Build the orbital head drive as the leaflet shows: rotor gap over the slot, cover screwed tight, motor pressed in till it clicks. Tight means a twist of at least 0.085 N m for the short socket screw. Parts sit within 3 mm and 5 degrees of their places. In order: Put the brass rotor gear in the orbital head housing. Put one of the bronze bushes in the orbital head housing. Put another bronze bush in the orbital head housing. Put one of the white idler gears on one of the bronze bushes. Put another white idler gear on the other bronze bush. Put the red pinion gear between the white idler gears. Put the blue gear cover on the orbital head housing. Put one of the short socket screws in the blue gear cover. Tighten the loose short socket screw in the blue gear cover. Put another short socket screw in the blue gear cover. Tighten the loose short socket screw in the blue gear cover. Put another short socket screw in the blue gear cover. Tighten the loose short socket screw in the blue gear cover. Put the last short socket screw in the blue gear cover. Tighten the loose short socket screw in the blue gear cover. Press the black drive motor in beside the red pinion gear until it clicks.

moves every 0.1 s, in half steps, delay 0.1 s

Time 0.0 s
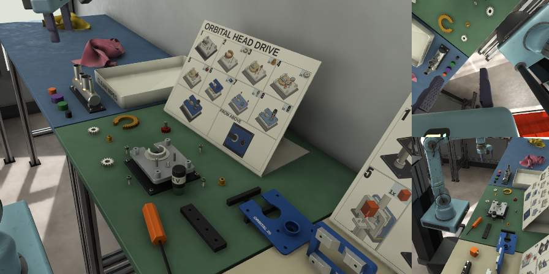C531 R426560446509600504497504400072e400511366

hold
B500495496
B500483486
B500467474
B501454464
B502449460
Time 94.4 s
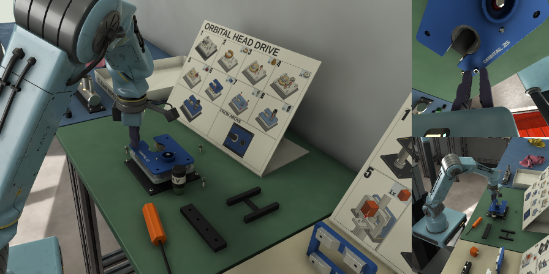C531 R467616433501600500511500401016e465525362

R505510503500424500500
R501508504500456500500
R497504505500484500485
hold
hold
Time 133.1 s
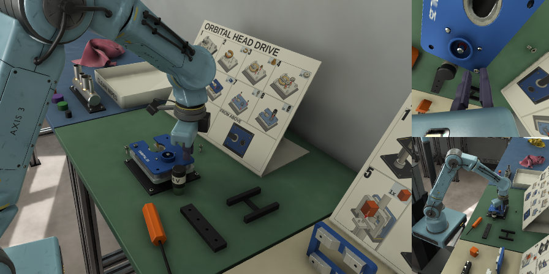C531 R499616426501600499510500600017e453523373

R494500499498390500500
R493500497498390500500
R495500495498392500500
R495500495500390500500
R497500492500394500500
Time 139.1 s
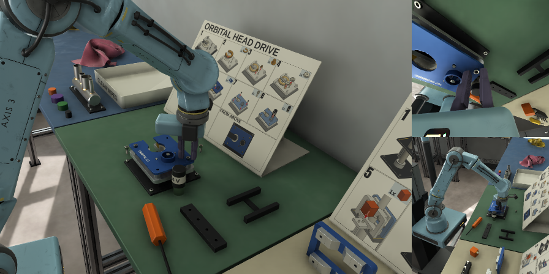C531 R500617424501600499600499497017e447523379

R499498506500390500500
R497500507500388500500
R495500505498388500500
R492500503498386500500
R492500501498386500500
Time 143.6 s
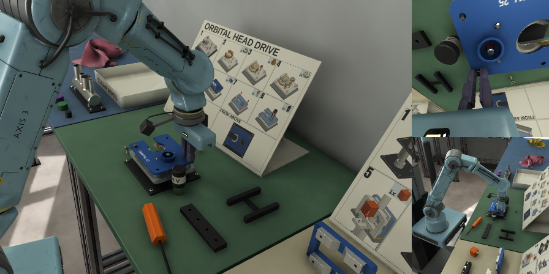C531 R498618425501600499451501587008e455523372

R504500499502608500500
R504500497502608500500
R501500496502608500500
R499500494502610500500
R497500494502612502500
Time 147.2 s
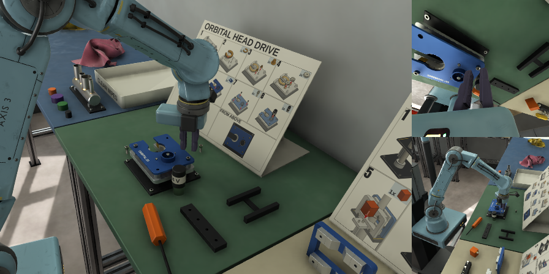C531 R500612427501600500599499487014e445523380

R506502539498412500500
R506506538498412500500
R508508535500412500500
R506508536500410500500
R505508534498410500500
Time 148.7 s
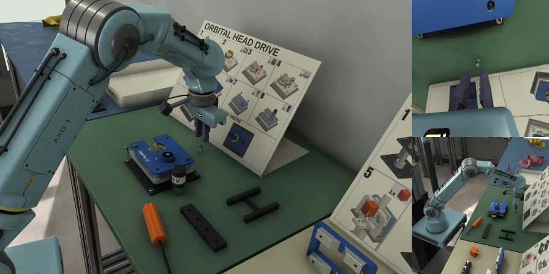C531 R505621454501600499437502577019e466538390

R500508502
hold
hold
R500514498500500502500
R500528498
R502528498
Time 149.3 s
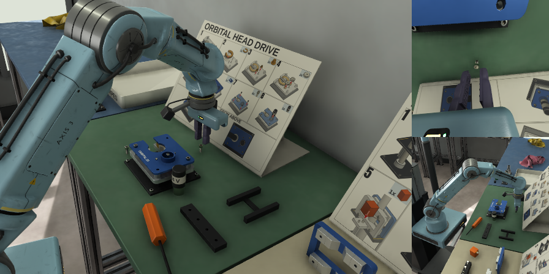C531 R505624454501600499431501573019e467539390

R502518498
R502508498
hold
R500500500
R500500500500500500496
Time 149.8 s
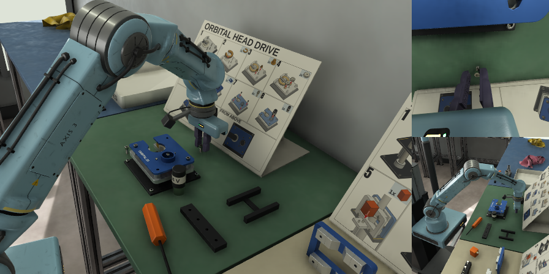C531 R505628454500600499431501573019e469541391

hold
R500500500500500500485
hold
hold
hold
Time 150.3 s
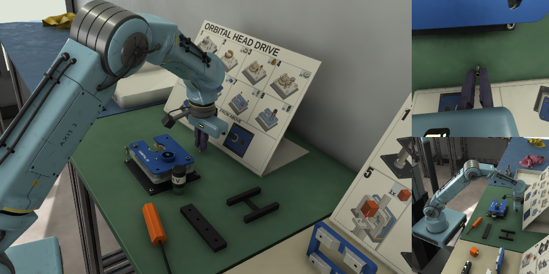C531 R505628454500600499431501573009e469541391

hold
hold
R500482500500496500500
R498466498500486500500
R493462497500460500500
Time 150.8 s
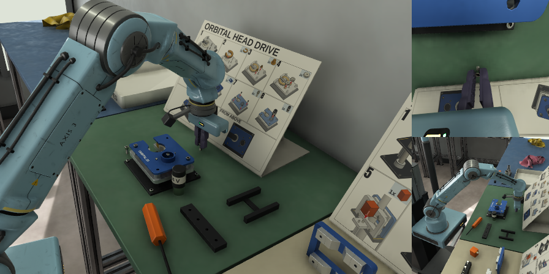C531 R505626454500600499429501571009e468540391

R487470496500432500500
R483474493500418500500
R478478491500416500500
R478482491500414502500
R479484493502412502500
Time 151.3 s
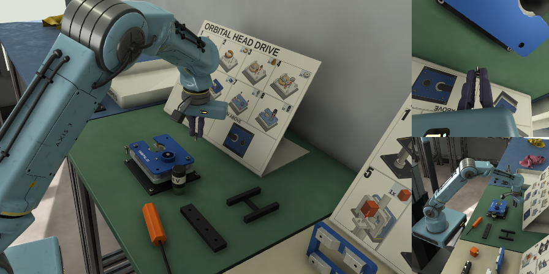C531 R501618452501600499401501512009e468536385

R478486491502414500500
R478488491500416500500
R478488491500416500500
R481488493500414500500
R479488493500414500500
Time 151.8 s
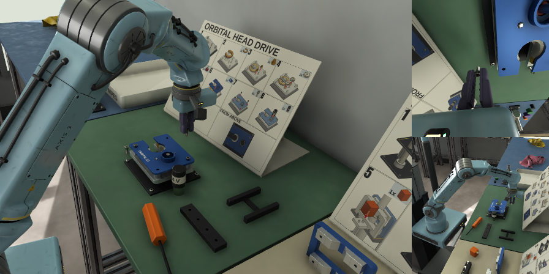C531 R495615450500600500423501436009e469533379

R479488493502414500500
R476488492502414500500e510496476
R476490490500416500500
R474494488500416500500
R472498488500420500500
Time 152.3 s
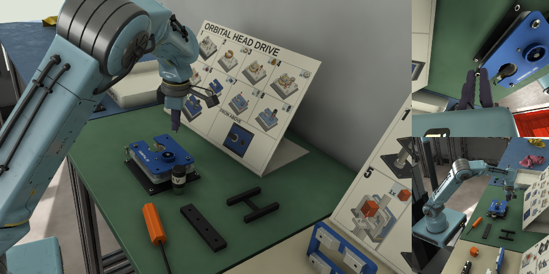C531 R489612447500600501493501400009e471532373

R479508493500438500500
R489516498500460500500
R496512499500480500500
R498504498
R500502500500498502500
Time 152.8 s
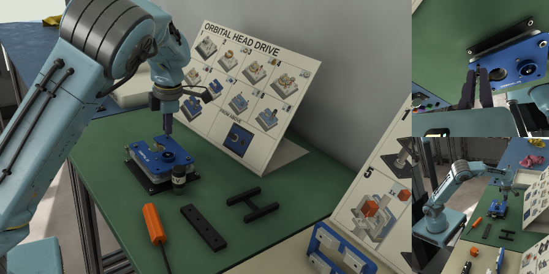C531 R485614446500600501534501406009e473532371

hold
R502500500500500500500
hold
R500500500
R500502500498500498500
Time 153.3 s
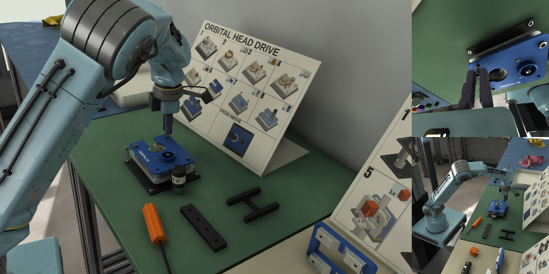C531 R485614446500600501535501406009e473532371

R498504500
R498504500498500498500
R500506500
R500506502
R500508500
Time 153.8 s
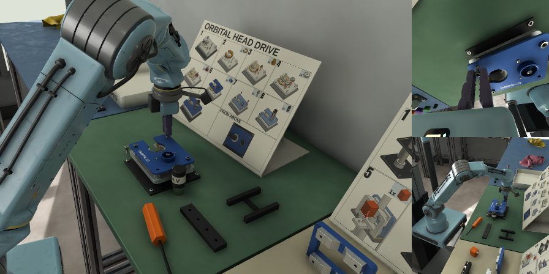C531 R485615446501600499535499406009e473532372

R500508500
R500508500
hold
hold
R500500500
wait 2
R500502500
R502506500
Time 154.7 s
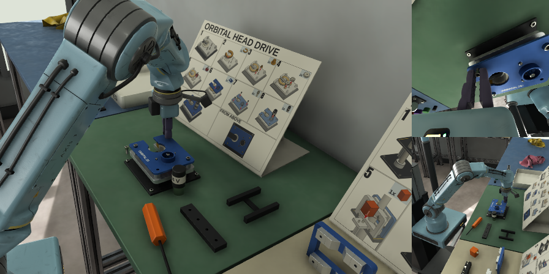C531 R485617446501600499535499406009e473533372

R502508500
R500506500500504500500
R498504498500530500500
R498502498500562500500
R498502498500586500500
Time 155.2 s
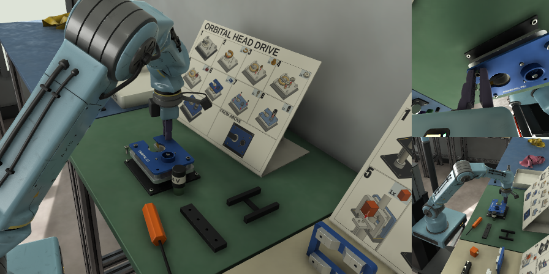C531 R485618446501600500526499403009e473533373

R496502501500600500500
R496502501500606498500
R496502501500610498500
R496502501500606500500
R498502502500606500500
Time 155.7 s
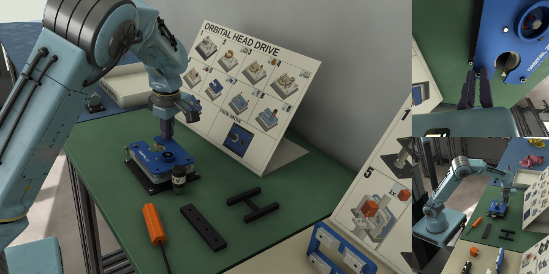C531 R484618446501600500438500421009e466530376

R498502502500608500500
R498502502500608500500
R498502502498608500500
R500502502498610500500
R500502502500608500500
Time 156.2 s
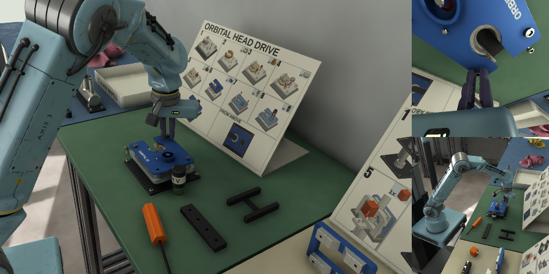C531 R484618447501600500400501510009e459528380

R500502502500612500500
R500502502498614500500e484500515
R502502502498616500500
R502502502500614500500
R502502500500612500500
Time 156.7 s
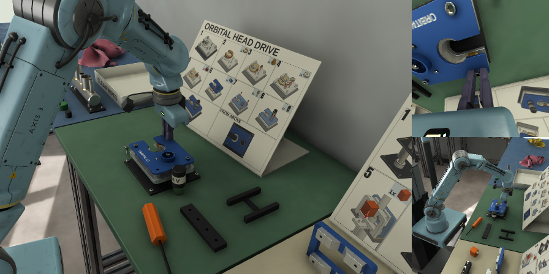C531 R484618448501600499459501591009e453528384

R502502500500612500500
R502500500500614500500
R502500498502614500500
R502500498502612500500
R502500498502614500500
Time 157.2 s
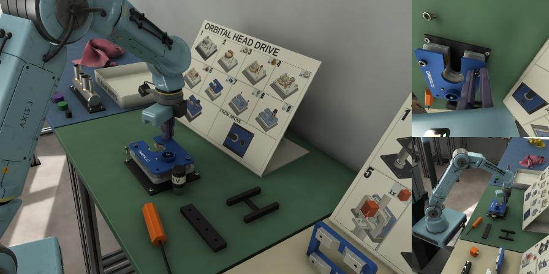C531 R485618448501600499559501581009e447528388

R502500498502614500500
R500500498502604500500
R500500498500588500500
R500500500500560500500
R500500500502528500500
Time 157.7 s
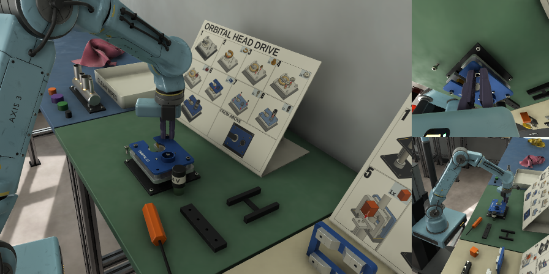C531 R486618447500600499600500496009e441528391

hold
hold
R500500502500500500510
R500500502500500500507
hold
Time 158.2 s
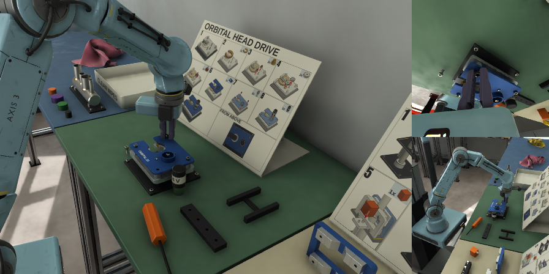C531 R486618447500600499599500483012e440528392

hold
R500500500500494500500
R502494500500470500500
R504490501500442500500
R503490504500416500500
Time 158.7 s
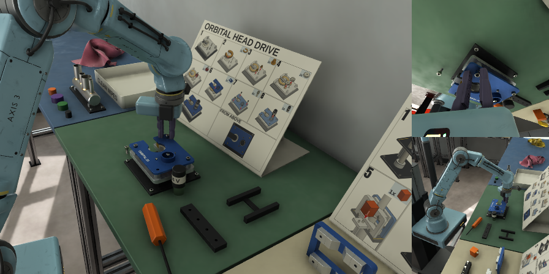C531 R486618447500600499600500492016e441528391

R501494506498400500500
R499496506498394500500
R497498507498392500500
R495500505500392500500
R493500505500390500500
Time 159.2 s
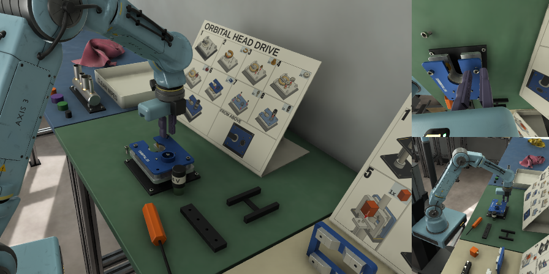C531 R486616448501600499568500574016e446528388

R492500503498390500500
R492500501498392500500
R494502499500392500500
R493500497500392500500
R493500497498392500500
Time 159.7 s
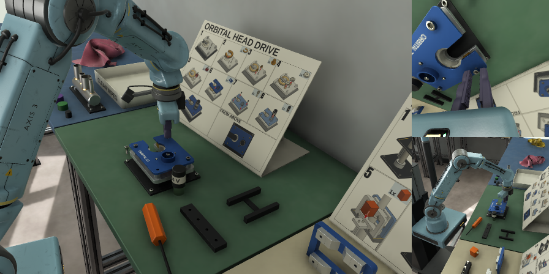C531 R484616449501600499471501596016e451527384

R495500495498392500500
R497500494500392500500
R497500492500390500500
R497500492500394500500
R499500492500390500500
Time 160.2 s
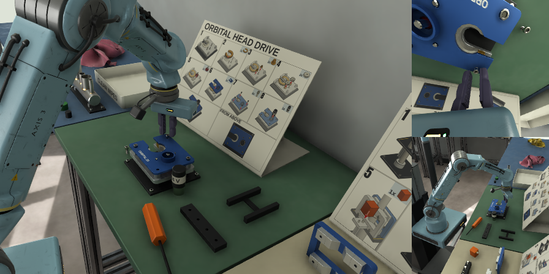C531 R483616447501600500403501526016e457527380

R503500491498390500500
R503500493498392500500e531508481
R503500495500392502500
R505500493500390502500
R505504495500390500500
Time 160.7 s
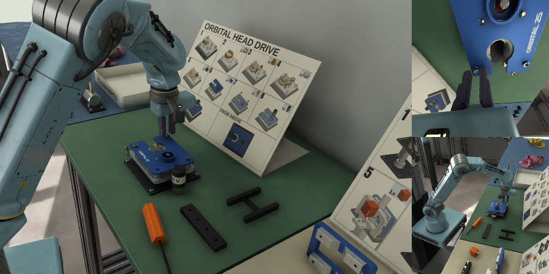C531 R483616446501600500428500431016e464529375

R508506497500392500500
R508508499500406500500
R506512501500428500500
R501508504500460500500
R501502504500488500484
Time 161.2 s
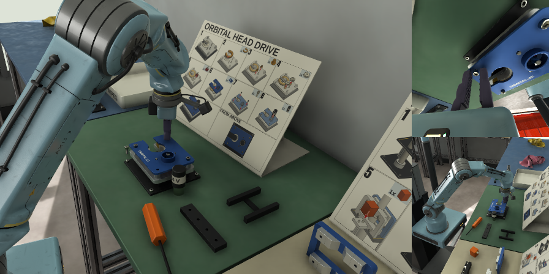C531 R485618445501600500509500400016e471532373

R499500504500498500500
hold
hold
R500500498500506500500
R500500498500530500500
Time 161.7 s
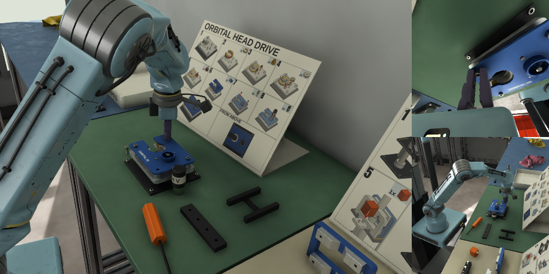C531 R485618446501600500515500401009e472532373

R498500498500558500500
R496500499500584500500
R496502501500602500500
R496502501500610500500
R496500501500610500500
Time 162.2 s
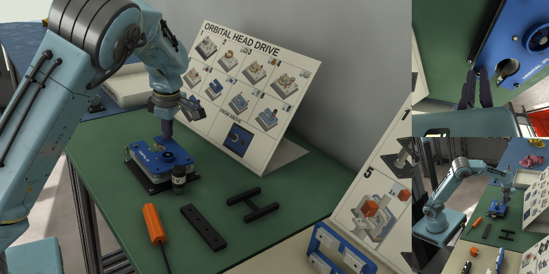C531 R484618446501600500458500409009e467530375

R496500503500610500500
R496500503500608500500
R498502502500612500500
R498502502500610500500
R498502502498608500500
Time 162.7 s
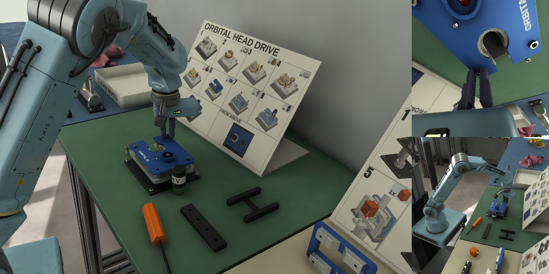C531 R484618447501600500401501490009e460528379

R500502502498610500500
R500502502500610500500
R500502502500610500500
R502502502500610500500
R502502502500608500500
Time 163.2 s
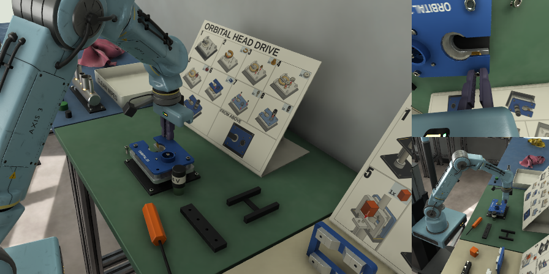C531 R484618448501600500440501580009e453528383

R502502502500610500500
R502502500502608502500
R502500500502610500500
R502500500500606500500e485500510
R502500498502610500500
